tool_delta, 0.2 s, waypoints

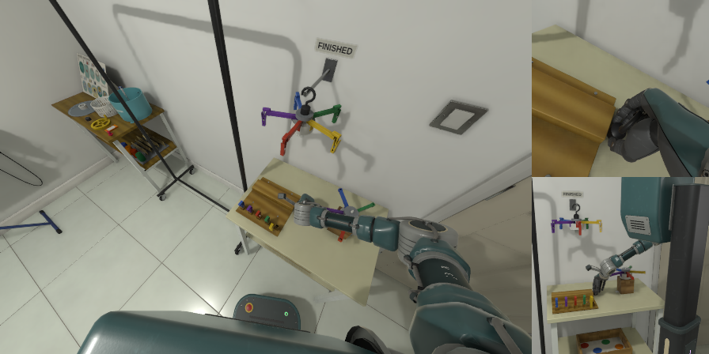R 154 764 393, -14 98 14, 58 -3 82, 21, tips 15 27 124, 22 62 125, 4 63 125, -12 57 122, -28 59 109. Base. Camera 788, 0 80 60, 100 0 0

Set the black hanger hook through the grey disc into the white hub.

R505501471500500500485t501514497i499492497m500496498r500501500l500500500 B500500500
